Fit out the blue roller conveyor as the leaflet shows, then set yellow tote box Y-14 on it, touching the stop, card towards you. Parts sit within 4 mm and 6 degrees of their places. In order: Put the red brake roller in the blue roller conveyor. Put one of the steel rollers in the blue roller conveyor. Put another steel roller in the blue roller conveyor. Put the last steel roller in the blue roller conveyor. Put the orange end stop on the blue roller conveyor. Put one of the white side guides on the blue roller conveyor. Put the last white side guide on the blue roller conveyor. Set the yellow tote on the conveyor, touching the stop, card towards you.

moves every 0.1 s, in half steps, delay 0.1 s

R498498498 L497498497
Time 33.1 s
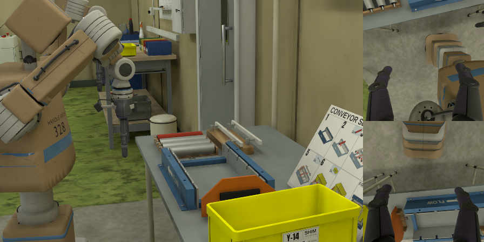C514 R455602602500600500493500600126t500426646i500574647e449514549 L429565670500600500507500400126t500575646i500426647e384501707

R498494498 L497494497
R497486497e510500500 L498484498e490482492
R497474497e516496501 L498472498e481466488
R498462498e515484501 L497462497e483456487
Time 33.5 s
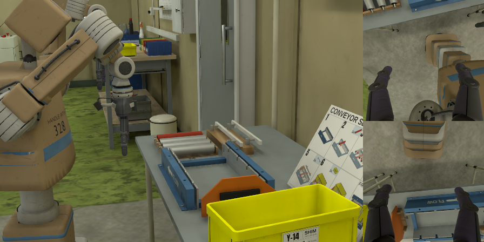C514 R455600602500600500493500600126t500426646i500574647e449514549 L429563670500600500507500400126t500575646i500426647e383499707

R498454498e509476502 L497454497e483452485
R498444498e506470501 L498444498e481448480
R499450496e505470503 L498448498e486452485
R500454498e505470503 L497454497e492454491
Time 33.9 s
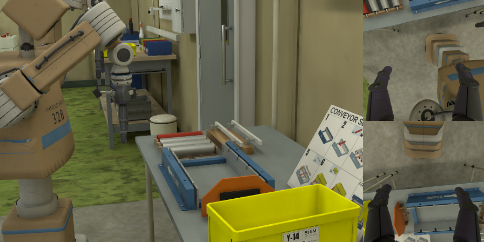C514 R455590602500600500493500600126t500426646i500574647e451509548 L429553670500600500507500400126t500575646i500426647e379489703

R498458498e505470503 L499458496e494456493
R498460498e505470503 L498460498e497456495
R497460497e505468503 L498458498e495456497
R497456497e503466503 L497456497e497454495
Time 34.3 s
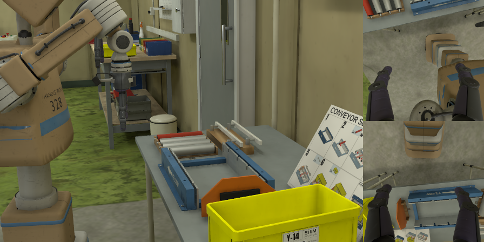C514 R455580602500600500493500600126t500426646i500574647e453501549 L429543670500600500507500400126t500575646i500426647e377477701

R498454498e503466503 L497454497e496454493
R498456498e503468503 L497454497e497454495
R497458497e505468503 L498458498e500456498
R497456497e504466501 L500456498e502456500
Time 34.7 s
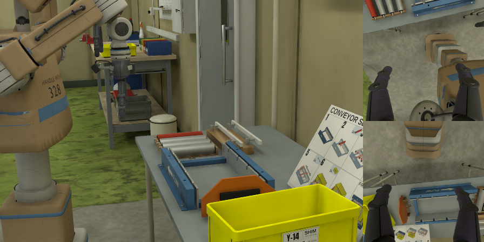C514 R455572602500600500493500600126t500426646i500574647e453495549 L429535670500600500507500400126t500575646i500426647e376470700

R498454498e503466503 L499454496e504456499
R498454498e503468503 L497454497e502458500
R498456498e503466503 L497456497e502458500
R497460497e502464502 L497458497e504458501
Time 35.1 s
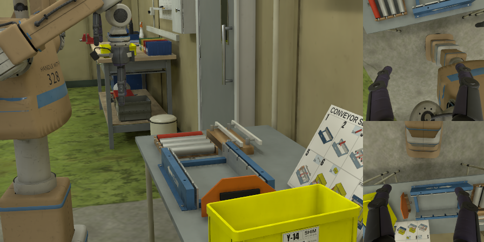C514 R455563602500600500493500600126t500426646i500574647e454488549 L429526670500600500507500400126t500575646i500426647e376460700

R497466497e502464502 L497464497e508460507
R497476497e504474501 L498474498e508468509
hold
R498494498
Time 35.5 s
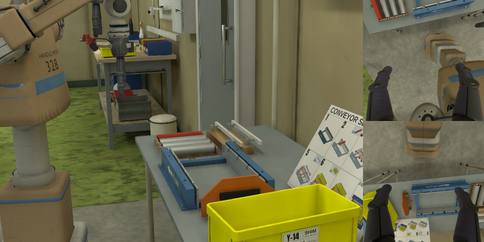C514 R455557602500600500493500600126t500426646i500574647e455481549 L429520670500600500507500400126t500575646i500426647e376452701

hold
hold
hold
B501500498
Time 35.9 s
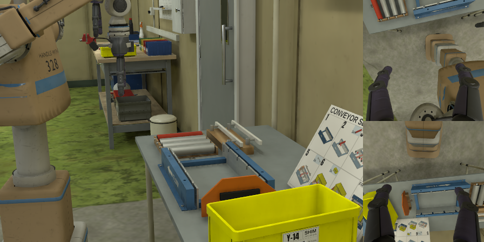C514 R455557602500600500493500600126t500426646i500574647e455481550 L429520670500600500507500400126t500575646i500426647e376452701

R499498496 L497496497 B505502489
R499498496 B511504476
B518506462
B524508449
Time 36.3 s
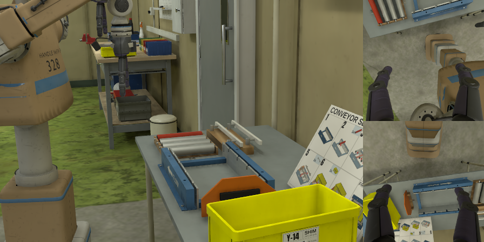C514 R458557600500600500498500600126t500426646i500574647e455481548 L435520669500600500502500400126t500575646i500426647e382452702

B528509440
B533510432
B535511427
B535510427
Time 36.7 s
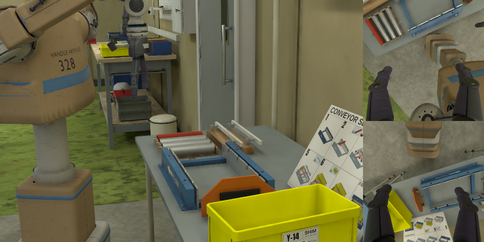C514 R471557590500600500517500599126t500426646i500574647e458481541 L462520663500600500483500401126t500575646i500426647e413452705

B534510428
B532510433
B528509441
B524508451
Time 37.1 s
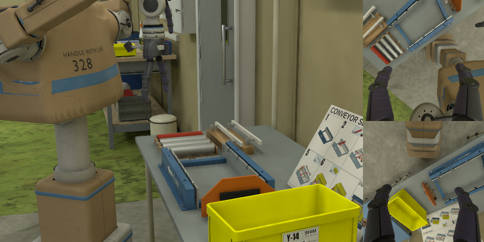C514 R483557577500600500537500593126t500426646i500574647e459481531 L488520650500600500463500407126t500575646i500426647e450452701

B518506463
B511504477
hold
hold
